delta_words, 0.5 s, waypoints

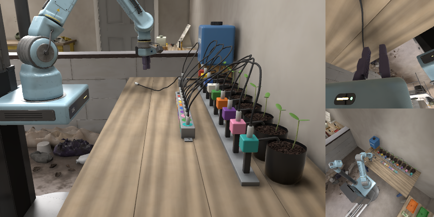R -81 236 1335, 2 100 -1, -48 0 -88, 19. Base. Camera 359, 0 31 95, 100 1 0

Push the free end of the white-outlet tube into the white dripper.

R left 44 down 32 away 102 tipaway 15 cw 12 tipleft 22 B500500500
